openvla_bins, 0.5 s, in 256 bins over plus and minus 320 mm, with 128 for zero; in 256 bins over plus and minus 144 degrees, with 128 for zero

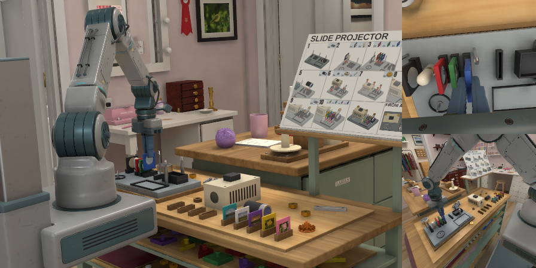R -175 66 1985, 5 99 16, 68 9 -73, 7. Base. Camera 505, -5 -98 -17

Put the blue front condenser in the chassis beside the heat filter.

129 129 129 128 128 128 0 128 128 128
